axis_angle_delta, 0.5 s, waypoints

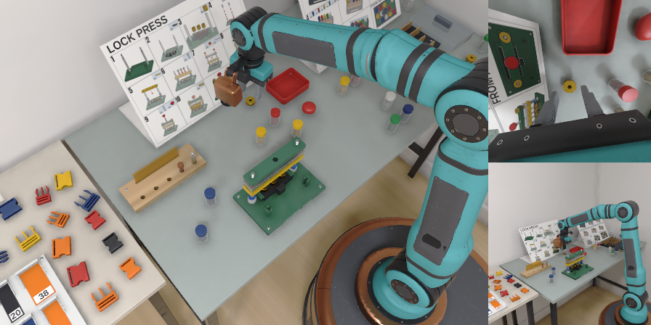R 677 -193 50, 0 0 -100, -99 13 0, 43. Camera 304 525 949, 26 -47 -84, -88 -48 0

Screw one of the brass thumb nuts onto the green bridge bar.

position: 0.0 0.0 -3.3
